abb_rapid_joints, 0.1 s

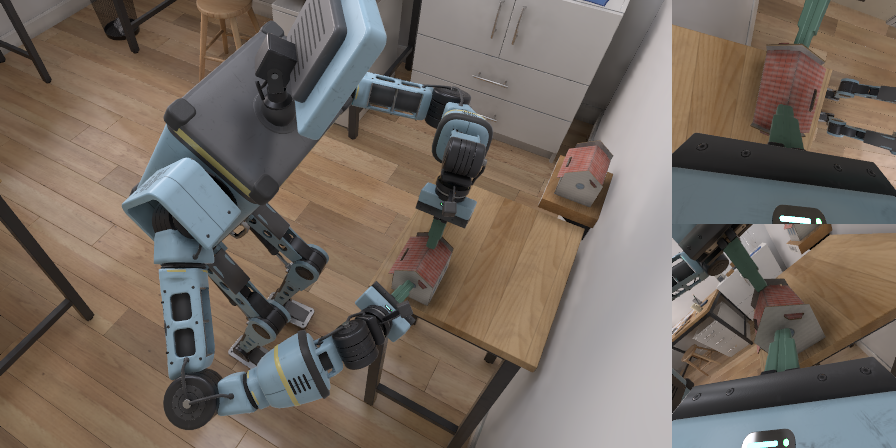R joints 75 49 -47 113 -70 45 -30, 493 -78 67, 12 94 -31, 92 -22 -32, 0. L joints 112 25 -64 102 90 -91 -16, 502 30 109, -1 -37 -93, -100 0 1, 0. Torso joints 306. Base. Camera 629 -643 1006, -30 54 -79, 87 48 0
T_ROB_R: MoveAbsJ [74.6,48.5,-47.1,113.0,-69.6,45.3,-29.6], vmax, fine, tool0;
T_ROB_R: g_MoveTo 0.0;
T_ROB_L: MoveAbsJ [111.9,25.4,-64.3,101.7,90.0,-91.4,-16.0], vmax, fine, tool0;
T_ROB_L: g_MoveTo 0.0;
Set_torso [306.5];
Set_base [0.0,0.0,0.0];

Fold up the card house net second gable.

T_ROB_R: MoveAbsJ [73.1,52.1,-44.2,114.2,-65.9,46.8,-31.7], vmax, fine, tool0;
T_ROB_R: g_MoveTo 29.0;
T_ROB_L: MoveAbsJ [113.7,26.2,-62.4,102.4,92.3,-93.5,-15.7], vmax, fine, tool0;
T_ROB_L: g_MoveTo 28.0;
Set_base [0.0,0.1,0.0];
